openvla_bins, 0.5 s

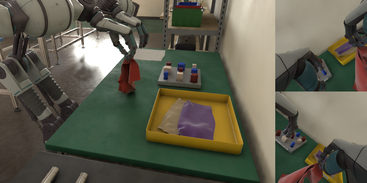R -51 -150 905, 20 88 42, 98 -14 -17, 0, tips 21 66 149, 31 81 154, 6 66 150. L -11 -233 1073, 18 92 36, -93 4 37, 40, tips 19 -30 153, 30 -87 155, 5 -93 157. Base. Camera 1303, 0 -88 -47

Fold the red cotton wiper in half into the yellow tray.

128 120 124 132 146 138 0 128 128 128 128 128 128 128 128 128 121 133 125 94 111 131 117 129 130 128 128 125 128 129 128 128 128 128 128
